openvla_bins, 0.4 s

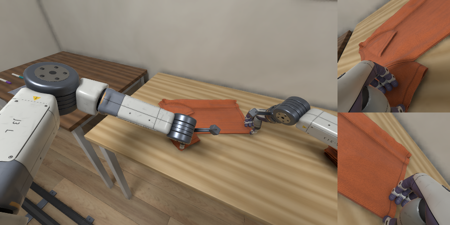R 369 72 669, 0 75 66, 1 -66 75, 30, tips 15 24 124, 21 70 126, 4 69 125, -12 70 122, -27 72 110. L 53 121 613, 1 75 66, -1 66 -75, 35, tips 15 -22 124, 21 -72 125, 4 -72 125, -12 -72 122, -28 -75 110. Base. Camera 510, 0 -75 -66

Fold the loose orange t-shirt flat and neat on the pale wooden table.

128 128 129 128 128 128 9 129 142 124 128 120 126 128 124 127 128 122 128 128 123 128 128 128 128 128 128 128 0 131 100 118 128 143 124 128 136 125 128 132 128 128 133 128 128 128 128
